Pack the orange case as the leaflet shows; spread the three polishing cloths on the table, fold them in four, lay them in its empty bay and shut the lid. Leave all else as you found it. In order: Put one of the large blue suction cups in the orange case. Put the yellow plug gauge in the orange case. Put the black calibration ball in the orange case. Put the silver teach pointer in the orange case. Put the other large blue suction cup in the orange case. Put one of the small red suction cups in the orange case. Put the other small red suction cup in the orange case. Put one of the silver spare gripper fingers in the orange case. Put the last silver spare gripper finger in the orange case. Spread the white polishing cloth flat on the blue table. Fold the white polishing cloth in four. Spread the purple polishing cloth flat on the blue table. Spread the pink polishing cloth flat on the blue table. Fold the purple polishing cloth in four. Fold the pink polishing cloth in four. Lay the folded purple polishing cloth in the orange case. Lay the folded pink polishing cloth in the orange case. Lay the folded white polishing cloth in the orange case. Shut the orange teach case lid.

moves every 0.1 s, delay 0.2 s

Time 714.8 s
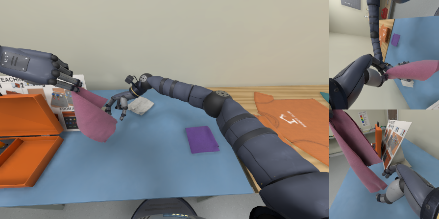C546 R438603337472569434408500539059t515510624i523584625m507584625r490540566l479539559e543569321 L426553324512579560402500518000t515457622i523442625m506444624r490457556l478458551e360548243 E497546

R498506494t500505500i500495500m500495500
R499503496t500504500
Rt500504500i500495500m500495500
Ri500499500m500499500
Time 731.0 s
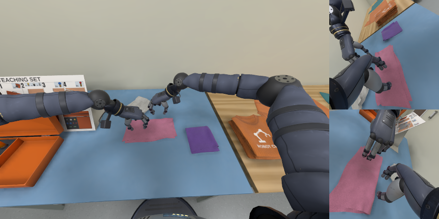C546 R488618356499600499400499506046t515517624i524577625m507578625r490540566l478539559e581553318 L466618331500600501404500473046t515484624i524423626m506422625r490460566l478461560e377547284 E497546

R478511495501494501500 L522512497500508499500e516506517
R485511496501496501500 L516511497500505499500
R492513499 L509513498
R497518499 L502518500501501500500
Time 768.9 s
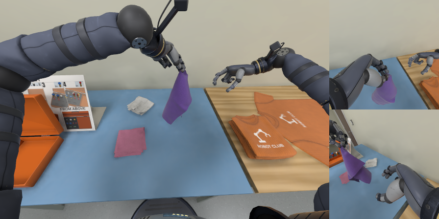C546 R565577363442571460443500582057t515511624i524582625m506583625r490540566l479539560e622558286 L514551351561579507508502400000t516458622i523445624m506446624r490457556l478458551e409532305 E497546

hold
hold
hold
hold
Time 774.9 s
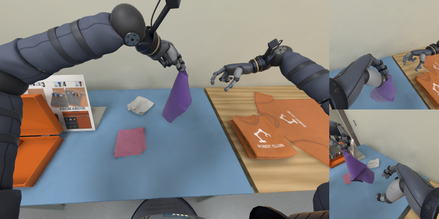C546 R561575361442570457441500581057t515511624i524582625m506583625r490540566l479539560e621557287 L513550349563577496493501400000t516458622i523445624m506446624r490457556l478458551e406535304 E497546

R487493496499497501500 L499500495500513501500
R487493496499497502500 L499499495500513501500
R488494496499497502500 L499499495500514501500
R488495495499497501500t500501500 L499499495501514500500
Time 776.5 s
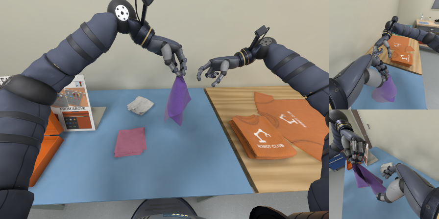C546 R542565354444563445430500571053t515513624i524581625m506581625r490540566l479539560e616556294 L511550340539580454423501436000t516458622i523445624m506446624r490457556l478458551e412548310 E497546

R496497498500499501500 L500499497501508500500
R496497498e499496501 L500500498501505500500
hold
hold
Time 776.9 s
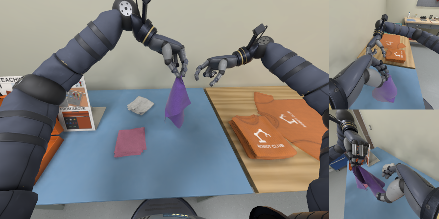C546 R539564353445562444429500570053t515513624i523581625m506581625r490540566l479539560e615556295 L510550338530581449414500449000t516458622i523445624m506446624r490457556l478458551e416549311 E497546

hold
hold
R500500500
hold
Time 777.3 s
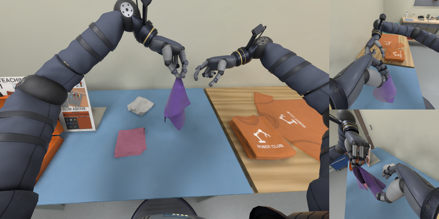C546 R538564353445562444428500570053t515513624i523581625m506581625r490540566l479539560e615556295 L510550337529581449413500451000t516458622i523445624m506446624r490457556l478458551e416549311 E497546

hold
hold
hold
hold
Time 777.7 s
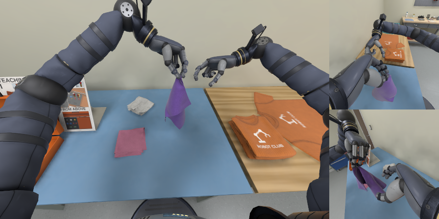C546 R538564353445562444429500570053t515513624i523581625m506581625r490540566l479539560e616556295 L510550337529581449413500451000t516458622i523445624m506446624r490457556l478458551e416549311 E497546

hold
hold
hold
hold
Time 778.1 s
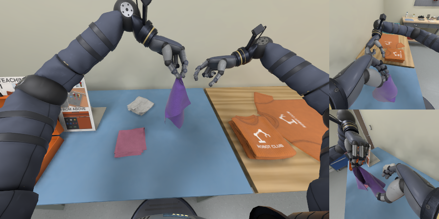C546 R538564353445562444429500570053t515513624i523581625m506581625r490540566l479539560e615556295 L510550337529581449413500451000t516458622i523445624m506446624r490457556l478458551e416549311 E497546

hold
hold
hold
hold
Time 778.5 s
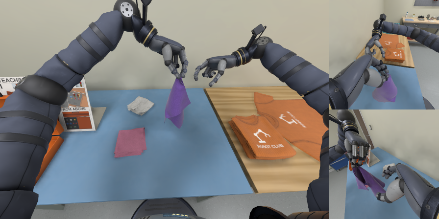C546 R538564353445562444429500570053t515513624i523581625m506581625r490540566l479539560e615556295 L510550337529581449413500451000t516458622i523445624m506446624r490457556l478458551e416549311 E497546

hold
hold
hold
hold
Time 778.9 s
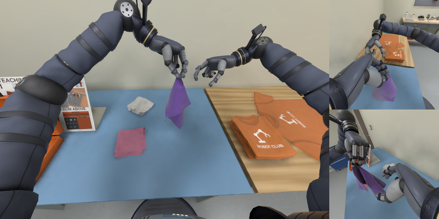C546 R538564353445562444429500570053t515513624i523581625m506581625r490540566l479539560e616556295 L510550337529581449413500451000t516458622i523445624m506446624r490457556l478458551e416549311 E497546

hold
hold
hold
hold
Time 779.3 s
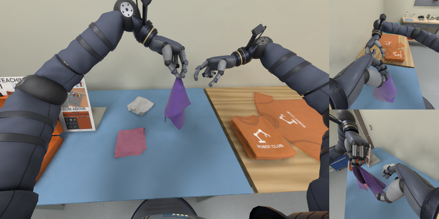C546 R538564353445562444429500570053t515513624i523581625m506581625r490540566l479539560e616556295 L510550337529581449413500451000t516458622i523445624m506446624r490457556l478458551e416549311 E497546

hold
hold
hold
R498501497499501500500t500502500i500499500m500499500
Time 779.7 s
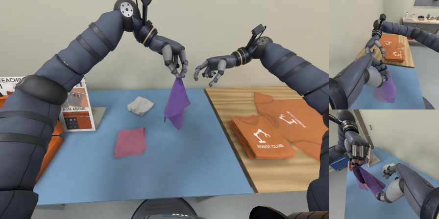C546 R538564353445562444429500570053t515513624i523581625m506581625r490540566l479539560e616556295 L510550337529581449413500451000t516458622i523445624m506446624r490457556l478458551e416549311 E497546

R497502493498503499500t500507500i500497500m500497500r500500498l500500498
R495504488497505499500t500502500i500499500m500499500r499500500l501500500
R494505484497507499500t500506499i500496499m500496499r500500499l500500499
R492507479496509499500t500501500i500499500m500499500r500500501l500500501
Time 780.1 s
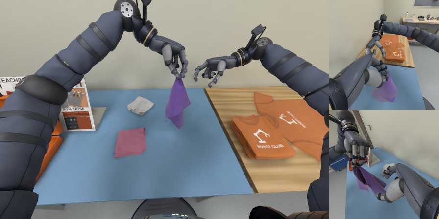C546 R538565352444561444430501571050t515515625i523580625m506580625r490540566l479539559e617556294 L510550337529581449413500451000t516458622i523445624m506446624r490457556l478458551e416549311 E497546

R490507476495510499500t500505500i500497500m500497500r500500499l500500499
R488509476495510499500t500500501r500500501l500500501
R487510478496509499500t500503500
R487510482497505500500t500508498i500495499m500496499r500501499l501500499
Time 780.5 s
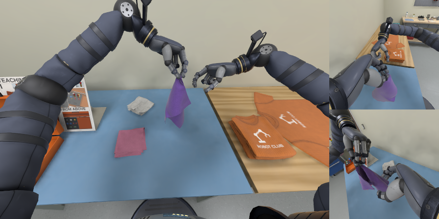C546 R534567344438559448439507579043t515519624i523577625m506577625r490540565l478539559e622557286 L510550337529581449413500451000t516458622i523445624m506446624r490457556l478458551e416549311 E497546

R488510487498502500500t500499499i500499500m500499500r500500501l501500500
R490509492t500497500
R493506495r500500501l500500501
R496503497
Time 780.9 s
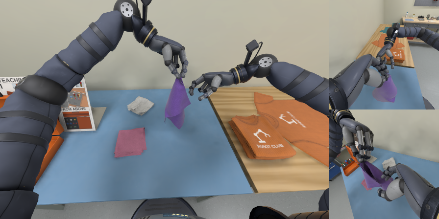C546 R529571336434557451447511584034t515525623i523573625m506574624r490540565l479539559e626557281 L510550338529581449413500451000t516458622i523445624m506446624r490457556l478458551e416549311 E497546

hold
hold
hold
hold
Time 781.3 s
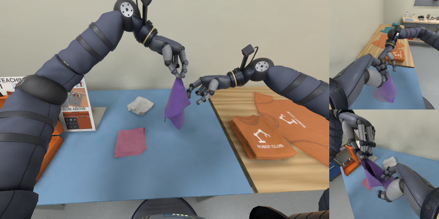C546 R527573335434557451447511584040t515520624i523574625m506575625r490540566l479539560e626558281 L510550337529581449413500451000t516458622i523445624m506446624r490457556l478458551e416549311 E497546

hold
hold
hold
hold
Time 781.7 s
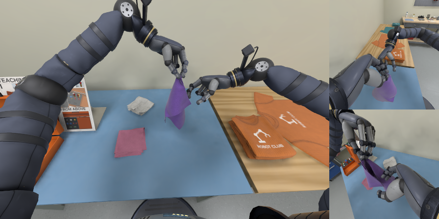C546 R527573335434557451446511584040t515520624i523574625m506575625r490540566l479539560e626558281 L510550337529581449413500451000t516458622i523445624m506446624r490457556l478458551e416549311 E497546

hold
hold
hold
hold
